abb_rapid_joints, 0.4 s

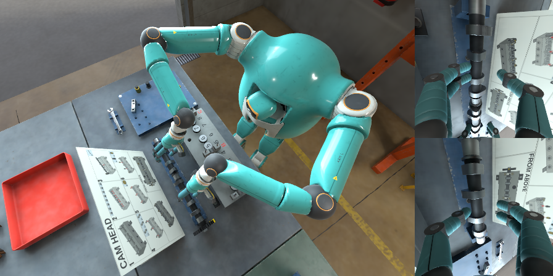R joints 100 62 -91 114 62 -74 96, 534 -188 72, 49 -13 -86, 83 -23 51, 46, tips 0 -32 146, 12 31 147, -12 31 146. L joints 89 35 -68 91 -122 75 62, 585 -2 74, 49 -14 -86, 83 -21 51, 46, tips 0 33 146, 12 -31 147, -12 -31 147. Torso joints 472. Base. Camera 597 123 822, -29 -29 -91, -68 73 -1
T_ROB_R: MoveAbsJ [100.3,61.7,-90.7,113.8,62.5,-74.0,96.3], vmax, fine, tool0;
T_ROB_R: g_MoveTo 46.0;
T_ROB_R: Set_thumb [0.0,-32.3,145.8];
T_ROB_R: Set_index [11.5,30.7,146.8];
T_ROB_R: Set_middle [-11.5,30.8,146.4];
T_ROB_L: MoveAbsJ [89.5,35.4,-68.5,90.8,-122.3,75.4,61.5], vmax, fine, tool0;
T_ROB_L: g_MoveTo 46.2;
T_ROB_L: Set_thumb [0.0,32.7,145.8];
T_ROB_L: Set_index [11.5,-30.6,146.7];
T_ROB_L: Set_middle [-11.5,-30.6,146.7];
Set_torso [471.6];
Set_base [0.0,0.0,0.0];

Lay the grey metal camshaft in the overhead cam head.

T_ROB_R: MoveAbsJ [98.6,60.4,-93.2,113.3,59.1,-71.8,98.6], vmax, fine, tool0;
T_ROB_R: g_MoveTo 46.4;
T_ROB_R: Set_thumb [0.0,-32.3,145.7];
T_ROB_R: Set_index [11.5,30.8,146.8];
T_ROB_R: Set_middle [-11.5,30.9,146.4];
T_ROB_L: MoveAbsJ [87.1,34.5,-69.9,90.0,-125.1,73.1,62.1], vmax, fine, tool0;
T_ROB_L: g_MoveTo 46.3;
T_ROB_L: Set_thumb [0.0,32.7,145.9];
T_ROB_L: Set_index [11.5,-30.9,146.8];
T_ROB_L: Set_middle [-11.5,-30.9,146.8];
